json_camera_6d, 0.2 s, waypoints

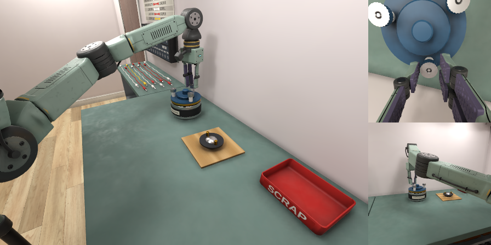R 36 -174 782, 4 84 54, -69 -37 63, 30. Base. Camera 403, -4 -84 -54
{"arm": {"position": [0.036, -0.174, 0.782], "rotation": [-0.725, 0.397, -0.562, -0.687, -0.366, 0.627], "gripper": 0.030}, "base": [0.000, 0.000, 0.000]}

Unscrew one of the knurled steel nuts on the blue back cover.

{"arm": {"position": [0.036, -0.174, 0.782], "rotation": [-0.725, 0.397, -0.563, -0.688, -0.366, 0.627], "gripper": 0.018}, "base": [0.000, 0.000, 0.000]}
